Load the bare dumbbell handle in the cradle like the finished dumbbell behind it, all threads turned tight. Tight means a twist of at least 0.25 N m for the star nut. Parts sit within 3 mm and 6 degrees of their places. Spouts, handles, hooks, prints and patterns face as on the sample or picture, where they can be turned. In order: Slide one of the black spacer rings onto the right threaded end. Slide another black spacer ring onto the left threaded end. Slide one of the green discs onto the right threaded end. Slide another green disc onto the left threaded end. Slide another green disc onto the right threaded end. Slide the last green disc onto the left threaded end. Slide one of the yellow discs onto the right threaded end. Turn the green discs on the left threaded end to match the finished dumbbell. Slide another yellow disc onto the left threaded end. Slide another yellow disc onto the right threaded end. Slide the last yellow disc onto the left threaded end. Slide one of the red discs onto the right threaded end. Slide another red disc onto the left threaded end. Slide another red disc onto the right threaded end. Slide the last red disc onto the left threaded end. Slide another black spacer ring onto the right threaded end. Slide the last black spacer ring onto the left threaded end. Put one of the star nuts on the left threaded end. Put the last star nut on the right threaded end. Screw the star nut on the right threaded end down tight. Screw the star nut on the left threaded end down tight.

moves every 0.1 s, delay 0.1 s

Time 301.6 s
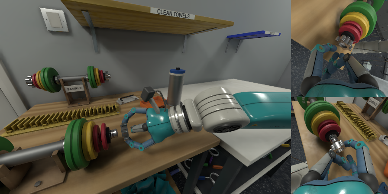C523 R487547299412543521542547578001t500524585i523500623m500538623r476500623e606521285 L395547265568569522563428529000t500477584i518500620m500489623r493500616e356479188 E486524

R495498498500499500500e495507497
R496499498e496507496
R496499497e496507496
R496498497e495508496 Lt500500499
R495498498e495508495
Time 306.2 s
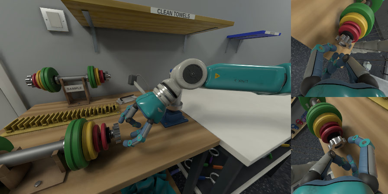C523 R488545300426566484557573537001t500524585i536500623m500538623r464500623e599509297 L393544264568569522563428529000t500477585i518500620m500488624r493500616e356475186 E486524

R506485502 L495488498
R502494500 Lt500500501
hold
hold
Lt500503509i508500503m500494500r500500503
Lt500513523i512500504r488500506
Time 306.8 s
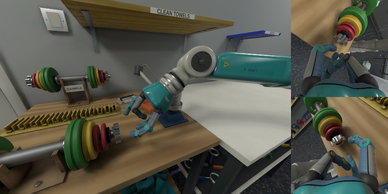C523 R490540301426566484557573537001t500524585i536500623m500538623r464500623e601507298 L391540264568569522563428529000t500477584i518500620m500488624r493500616e357473186 E486524

Lt500513523i513500504m500494500
Lt500510510i513500503m500494499r487500505
Lt500509505i514500502m500494499r487500504
Lt500520516i514500501m500494499r487500504
Lt500521517i514500500m500492500r487500503
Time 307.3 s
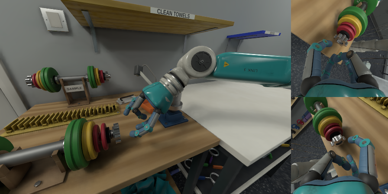C523 R490540301426566484557573537001t500524585i536500623m500538623r464500623e601507298 L391540264568569522563428529000t500492606i537500626m500480622r477500623e357473186 E486524

Lt500523516i514500500m500491501r486500503
Lt500524510i514500499m500491501r486500502
Lt500525507i514500498m500491500r486500501
Lt500525504i514500497m500491500r486500500
Lt500523501i514500497m500491500r486500499
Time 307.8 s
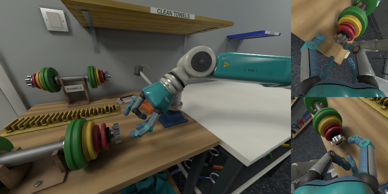C523 R490540301426566484557573537001t500524585i536500623m500538623r464500623e601507298 L391540264568569522563428529047t500529628i556500625m500468623r458500627e357473186 E486524

Rt500497509i510500500m500502500r490500500 Lt500523499i514500496m500493500r486500499
Rt500487523i514500501r486500501 Lt500523497i514500495r486500498
Rt500486523i514500500r486500500 Lt500522496i514500495r486500497
Rt500487515i514500499r486500499 Lt500522493i511500495r486500496
Rt500486511i514500498r486500498 Lt500521491i509500496r486500495
